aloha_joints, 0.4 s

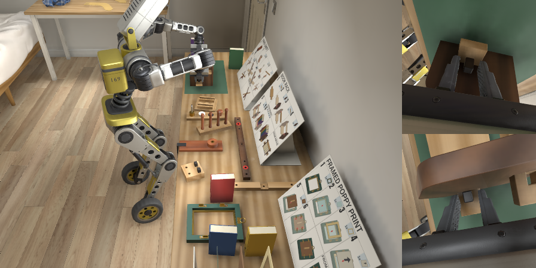R joints 101 4 -120 89 94 -34 16, 443 115 56, 16 44 -89, 94 -35 0, 30. L joints 88 44 -109 49 130 -84 -112, 520 323 57, -17 -44 -88, 93 -36 -1, 30. Torso joints 357. Base. Camera -163 -1492 1068, 27 71 -65, 93 -36 0
[1.541, 0.763, -1.907, 0.857, 2.266, -1.465, -1.960, 0.27, 1.757, 0.062, -2.095, 1.560, 1.644, -0.597, 0.284, 0.27, 0.357, 0.000, 0.000, 0.000]

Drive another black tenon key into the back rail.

[1.598, 0.771, -1.888, 0.849, 2.243, -1.539, -1.958, 0.31, 1.806, 0.117, -2.050, 1.619, 1.685, -0.645, 0.244, 0.27, 0.357, 0.000, 0.000, 0.000]
